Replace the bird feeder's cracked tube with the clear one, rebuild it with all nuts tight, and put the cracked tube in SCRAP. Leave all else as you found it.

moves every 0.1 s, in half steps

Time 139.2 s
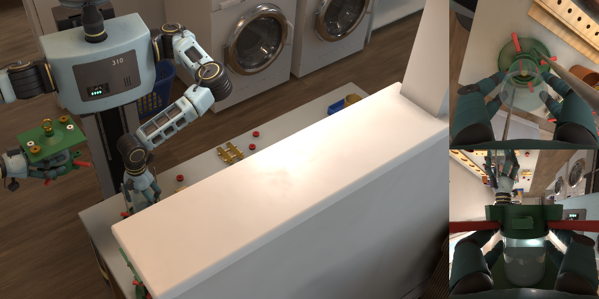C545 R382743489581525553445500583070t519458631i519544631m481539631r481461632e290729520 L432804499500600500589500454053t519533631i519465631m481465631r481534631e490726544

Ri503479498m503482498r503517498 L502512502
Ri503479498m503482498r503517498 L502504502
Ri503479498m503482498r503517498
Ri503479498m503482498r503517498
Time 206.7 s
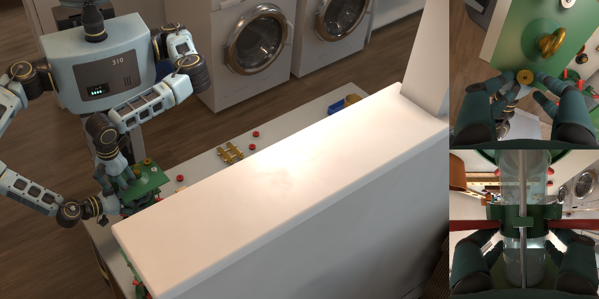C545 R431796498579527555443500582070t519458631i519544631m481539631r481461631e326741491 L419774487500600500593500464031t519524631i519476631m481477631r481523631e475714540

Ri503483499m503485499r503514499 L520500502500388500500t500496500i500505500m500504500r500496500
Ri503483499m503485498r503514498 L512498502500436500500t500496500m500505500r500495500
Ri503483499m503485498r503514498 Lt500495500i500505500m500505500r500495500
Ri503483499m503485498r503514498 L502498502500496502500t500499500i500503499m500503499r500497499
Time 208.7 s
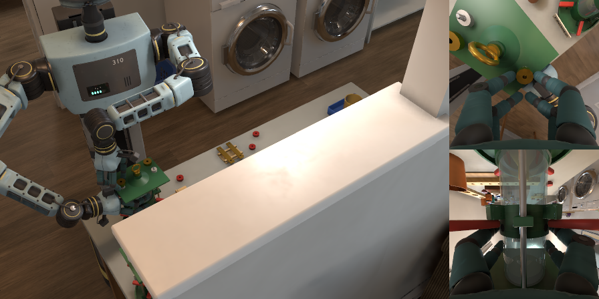C545 R431796498579527555443500582070t519458631i519544631m481539631r481461631e326741491 L416774492500600500490500400028t519523631i519479631m481489628r481511628e476717539

Ri503483499m503485499r503514499 L506498481500354500500t500501500i500497500m500488503r500512503
Ri503483499m503485498r503514499 L512498482500352502500r500508502
Ri503483499m503485498r503514499 L515498485500352502500m500495501
Ri503483499m503485498r503514498 L521498488500352500500r500503501
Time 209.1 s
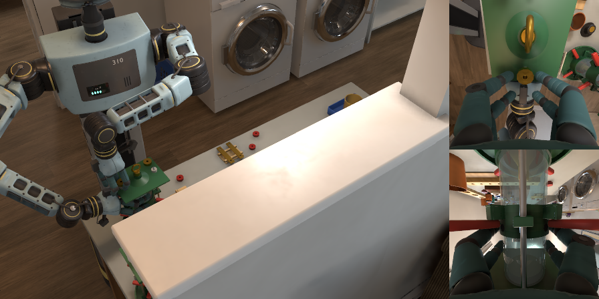C545 R431796498579527555443500582070t519458631i519544631m481539631r481461631e326741491 L417774488499600500570501428032t519524631i519476631m481478630r481522631e475716539

Ri503483499m503485498r503514498 L524498492500352500500
Ri503483499m503485499r503514499 L525498497500354500500t500498501i500503500m500501501r500499501
Ri503483499m503485499r503514499 L518500501500388500500t500496500i500505500m500504500r500495500
Ri503483499m503485499r503514499 L512498502500436500500t500495500i500505500m500504500
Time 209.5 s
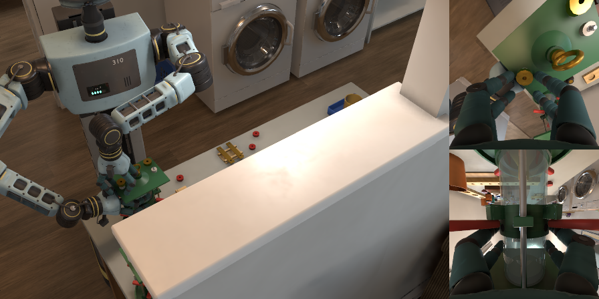C545 R431796498579527555443500582070t519458631i519544631m481539631r481461631e326741491 L421774487499600500600501503029t519523631i519478631m481478631r481522631e476713540

Ri503483499m503485498r503514498 Lt500494500i500505500m500505500r500495500
Ri503483499m503485498r503514498 L502500502500496500500t500497499i500505499m500504499r500495499
Ri503483499m503485498r503514498 L495500503500534500500t500492497i500512496m500512496r500488496
Ri503483499m503485499r503514499 L487500504500582500500t500487494i500521491m500519492r500480491
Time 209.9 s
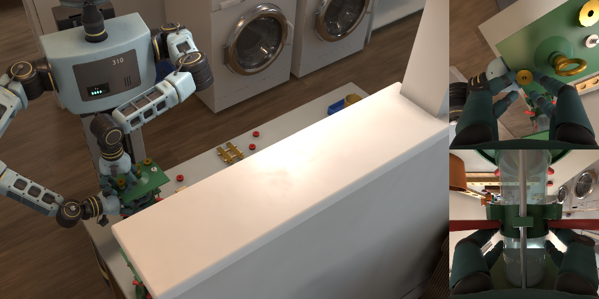C545 R431796498579527555443500582070t519458631i519544631m481539631r481461631e326741491 L422774487500600500600500509020t519519631i519482631m481484630r481515630e476713540

Ri503483499m503485499r503514499 L480498506500622500500t500485494i500523489m500520491r500480490
Ri503483499m503485499r503514499 L478498510498642500500t500484494i500524489m500515493r500485493
Ri503483499m503485498r503514499 L479498516498646500500t500485495m500510496r500490496
Ri503483499m503485498r503514499 L482498519498648500500i500523490
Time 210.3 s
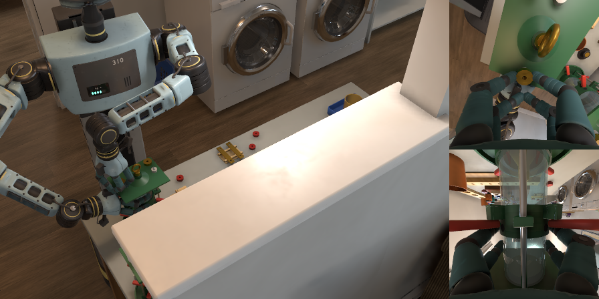C545 R431796498579527555443500582070t519458631i519544631m481540631r481461631e326741491 L418774488500600500578500438018t519518630i519483630m481494626r481505626e475715539

Ri503482499m503485498r503514499 L488498522500646500500t499486495i500521491m500509496r500492496
Ri503483499m503485499r503514499 L491498525500646500500t499487496i500518493m500507497r500494497
Ri503483499m503485499r503514499 L495498526500646500500t499490496i500515494m500504498r500497498
Ri503483499m503485499r503514499 L501498527500646500500t500491497i500513495m500501499r500499499
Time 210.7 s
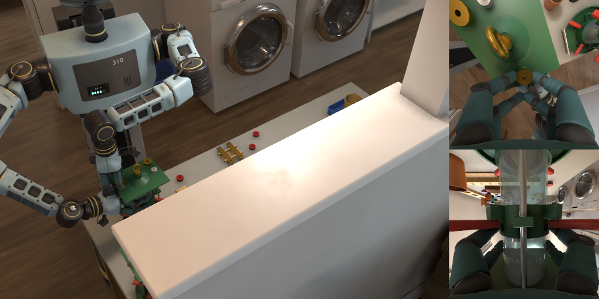C545 R431796498579527555443500582070t519458631i519544631m481540631r481461631e326741491 L417774491500600500504500400019t519518631i519483631m481493627r481506627e476717539

Ri503482499m503485498r503514498 L502500523500614500500t500493498i500511496m500499500r500501500
Ri503482499m503485498r503514498 L501498515500566500500
Ri503483499m503485498r503514498 L500498508500526500500i500512496
Ri503483499m503485499r503514499 Lt500491498i500513496m500502500r500498500
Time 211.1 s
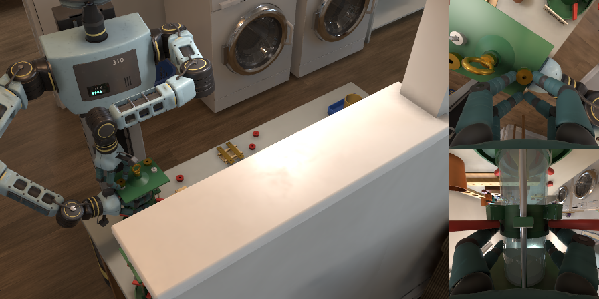C545 R431796498579527555443500582070t519458631i519544631m481540631r481461631e326741491 L417774493500600500455500411019t519518631i519482631m481492627r481507627e478718540

Ri503482499m503485499r503513499 Lt500491497r500498499
Ri503482499m503485499r503513499 Lt500492498m500501500r500499500
Ri503483499m503485499r503514499 Lt500495498i500508497
Ri503483499m503485498r503514499 Lt500499500i500502499
Ri503483499m503485498r503514499 L498500502500484500500t500502500i500498500m500498500r500502500
Ri503482499m503485498r503514498 L495500495500440500500t500504500i500497500m500496500r500504500
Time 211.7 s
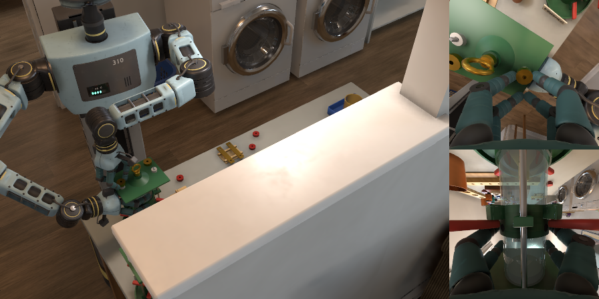C545 R431796498579527555443500582070t519458631i519544631m481539631r481461631e326741491 L417774493500600500456500410022t519519631i519481631m481492628r481507628e478718540

Ri503483499m503485498r503514498 L496500487500396500500t500506500i500494500m500491501r500510501
Ri503483499m503485499r503514499 L499498482500366500500t500506500m500489502r500512502e482486497
Ri503483499m503485499r503514499 L506498479500354500500t499502500i500497500m500489503r500511503
Ri503483499m503485499r503514499 L510498481500352500500m500492502r500508502
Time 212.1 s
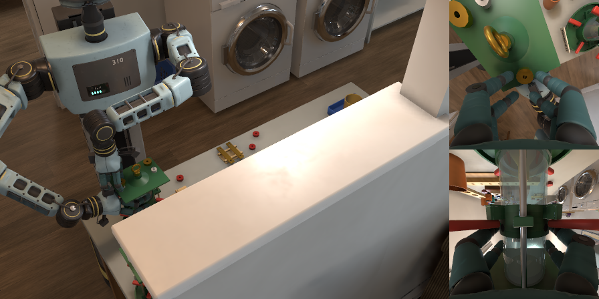C545 R431796498579527555443500582070t519458631i519544631m481539631r481461631e326741491 L416774490500600500522500403033t519525631i519476631m481482629r481518629e476716539

Ri503483499m503485498r503514498 L514500482500352500500r500505502
Ri503483499m503485498r503514498 L517498485500352500500m500497501r500504501
Ri503483499m503485498r503514498 L520498490500354500500
Ri503483499m503485498r503514499 L523498494500354500500
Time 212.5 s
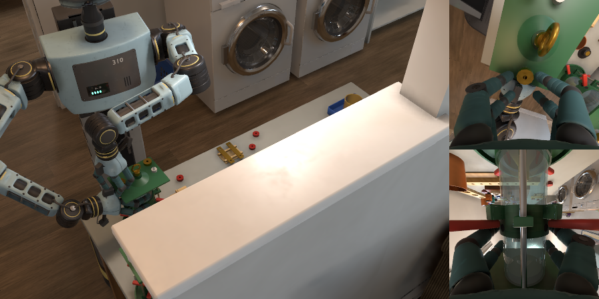C545 R431796498579527555443500582070t519458631i519544631m481539631r481461631e326741491 L419774487500600500589500454032t518524631i519476631m481477631r481523631e475714540

Ri503482499m503485498r503514499 L522500500500368500500t500495500i500505500m500505500r500495500
Ri503482499m503485499r503514499 L516498503500410500500r500495500
Ri503483499m503485499r503514499 L507498503t500495500i500505500m500505500r500495500
Ri503483499m503485499r503514499 Lt500499499i500502499m500502499r500498499
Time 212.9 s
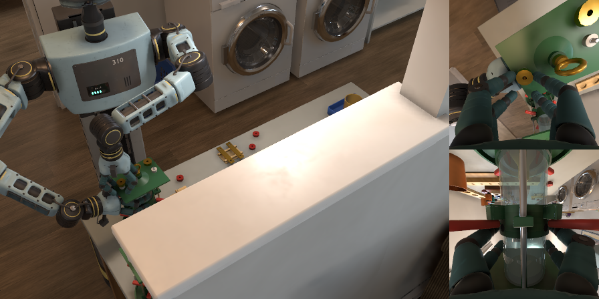C545 R431796498579527555443500582070t519458631i519544631m481540631r481461631e326741491 L422774487500600500599500513024t518520631i519480631m481481631r481519631e476713540

Ri503483499m503485499r503514499 L498500502500514500500t500494498i500509497m500508497r500492497
Ri503483499m503485498r503514498 L491500502498560500500t500491497i500514495m500513495r500487495
Ri503483499m503485498r503514498 L485498505498604500500t500493498i500509497m500508497r500492497
Ri503483499m503485498r503514498 L480498508500634500500t500492498i500510497m500506499r500494499
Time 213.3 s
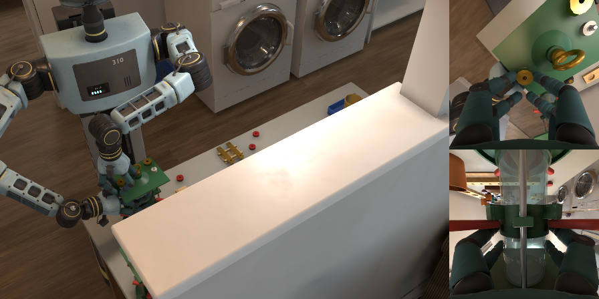C545 R431796498579527555443500582070t519458631i519544631m481539631r481461631e326741491 L420774487500600500599500486021t518519631i519482630m481491627r481510627e476714540

Ri503482499m503485498r503514499 L479498512500644500500t500490497i500513496m500504499r500496499
Ri503482499m503485498r503514499 L481500517500646500500t500489496i500516494m500506498r500494498
Ri503482499m503485499r503514499 L484500521500646500500t500487496i500518493m500507497r500493497
Ri503483499m503485499r503514499 L489498524500646500500t500486495i500520492m500508496r500492496
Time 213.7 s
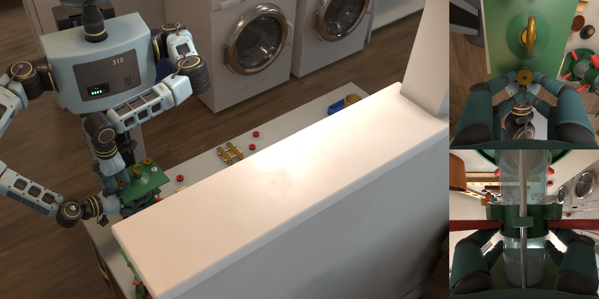C545 R431796498579527555443500582070t519458631i519544631m481539631r481461631e326741491 L417774489500600500555500416020t518519631i519482631m481494627r481507627e475716539

Ri503483499m503485499r503514499 L493498527500648500500t500485494i500521491m500509495r500491495
Ri503482499m503485499r503514499 L499498526500648502500t500486495i500519492m500508496r500492496
Ri503482499m503485498r503514498 L501498525500634502500t500491497i500513495m500505498r500495498
Ri504482499m503485498r504514498 L503498517500588500500t500498500i500503499m500501500r500499500
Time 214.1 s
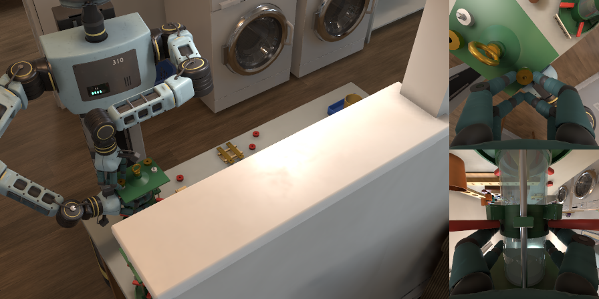C545 R431796498579527555443500582070t519458631i519544631m481540631r481461631e326741491 L417774493499600500473500404020t519519630i519482631m481494627r481506627e477718540

Ri504482499m504485498r504514498 L500498508500528500500t500502500i500499500m500498500r500502500
Ri504482499m504485498r504514499 L496498497500456500500t500504500i500497500m500496500r500504500
Ri504483499m504485498r504514499 L496500487500400500500t500505500i500496500m500492501r500508501
Ri504483499m504485499r504514499 L499500482500366500500t500505500i500495500m500488502r500511502
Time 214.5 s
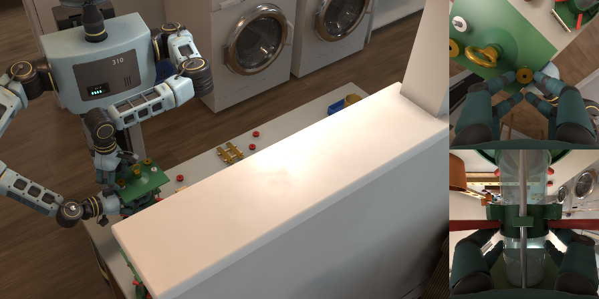C545 R431796498579527555443500582070t519458631i519544631m481539631r481461631e326741491 L416774492499600500480500402027t519522631i519479631m481490627r481510627e477717540

Ri504483499m504485499r504514499 L506500479500354500500t500501500i500497500m500488503r500511503
Ri504483499m504485499r504514499 L510498481500354500500m500490503r500509503
Ri504482499m504485498r504514498 L514498482500354500500t500499500r500506502
Ri504482499m504485498r504514498 L517498485500352500500m500496501r500504501
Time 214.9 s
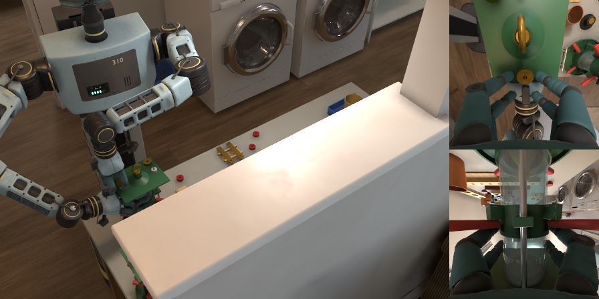C545 R431796498579527555443500582070t519458631i519544631m481540631r481461631e326741491 L417774488500600500561500421031t519524631i519476631m481478630r481521630e475716539

Ri504483499m504485498r504514498 L520500490500352500500
Ri504483499m504485499r504514499 L523498494500352500500e507482507
Ri504483499m504485498r504514499 L523498498500368500500t500496500i500504500m500504500r500496500
Ri504482499m504485498r504514499 L516498503500412500500
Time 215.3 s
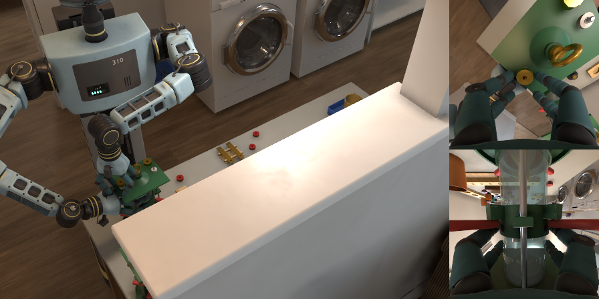C545 R431796498579527555443500582070t519458631i519544631m481539631r481461631e326741491 L421774487500600500600500494030t519523631i519477631m481477631r481523631e476713540

Ri504482499m504485499r504514499 Lt500496500i500504500
Ri504483499m504485499r504514499 Li500502500r500499500
Ri504483499m504485499r504514499 L500500502500512500500t500496499i500506498m500506498r500494498
Rt499510499i504482499m504485498r504514498 L491500502500558500500t500491497i500514495m500514495r500487495
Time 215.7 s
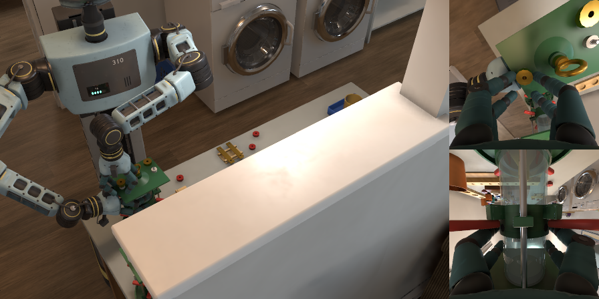C545 R431796498579527555443500582070t519458631i519544631m481539631r481461631e326741491 L422774487500600500599500512023t519520631i519481631m481481630r481519630e476713540

Ri504482499m504485498r504514498 L483500505500604500500t500492497i500512496m500512496r500488496
Ri504483499m504485498r504514498 L480500508500634500500t500492498i500513496m500509497r500491497
Ri504483499m504485498r504513499 L479498514498644500500t500491497i500514495m500506498r500493498
Ri504483499m504485498r504513499 L482498519498646502500t500489496i500517493m500506497r500493497
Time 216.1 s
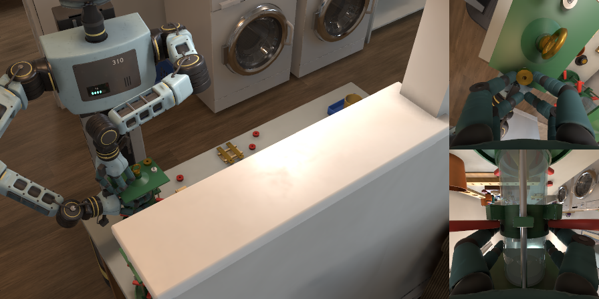C545 R431796498579527555443500582070t518458630i519544631m481539631r481461631e326741491 L419774487500600500585500447019t519518630i519483630m481493627r481507627e475715539

Ri504483499m504485498r504513499 L486498522500646502500t500487495i500519492m500508496r500492496
Ri504483499m504485499r504514499 L489498524500648500500t500486494i500520491m500509495r500491495
Ri504483499m504485499r504514499 L493498525500648500500r500492496
Ri504483499m504485499r504514499 L499500526498648500500m500508496
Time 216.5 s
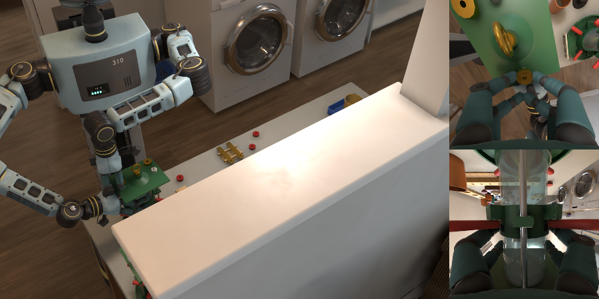C545 R431796498579527555443500582070t518458630i519544631m481540631r481461631e326741491 L416774491500600500514500401018t519518630i519483630m481494626r481506626e476717539

Ri504483499m504485498r504513499 L501498525498632500500t500491497i500513495m500505498r500495498
Ri504483499m504485498r504513499 L503498517500588500500t500498500i500503499m500501500r500499500
Ri504483499m503485498r504513499 L500498508500528500500t500502500i500498500m500498500r500501500
Ri503483499m503485499r503514499 L496498497500456500500t500504500i500497500m500497500r500503500
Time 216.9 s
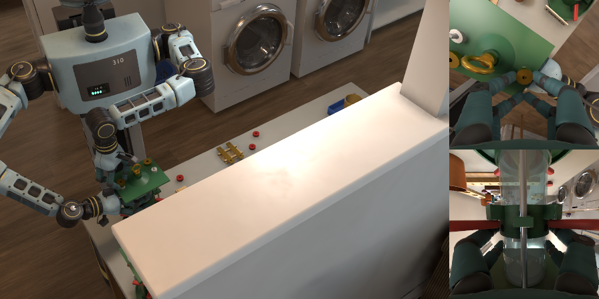C545 R431796498579527555443500582070t518458630i519544631m481539631r481461631e326741491 L417774493499600500458500409021t519519630i519482630m481493627r481507627e478718540

Ri503483499m503485499r503514499 L496500487500400500500t500504500i500496500m500496500r500504500
Ri503483499m503485499r503514499 L499500482500366500500
Ri503483499m503485498r503514499 L506500479500354500500t499500500m500494501r500507501
Ri503483499m503485498r503514499 L510498480500352500500t499500501m500491503r500510503
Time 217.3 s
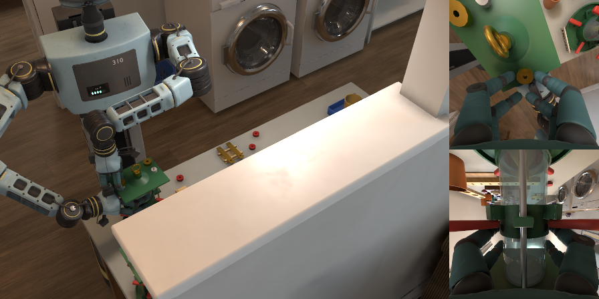C545 R431796498579527555443500582070t518458630i519544631m481540631r481461631e326741491 L416774490500600500523500403028t519523630i519478630m481489627r481511627e476717539

Ri503483499m503485498r503514499 L514498482500352500500t500501500i500498500m500490503r500510503
Ri503483499m503485499r503514499 L517498485500354500500t500501501i500498501m500491503r500509503
Ri503483499m503485499r503514499 L520500490500354500500t500501500m500494502r500506502
Ri503483499m503485499r503514499 L523498494500352500500m500496501
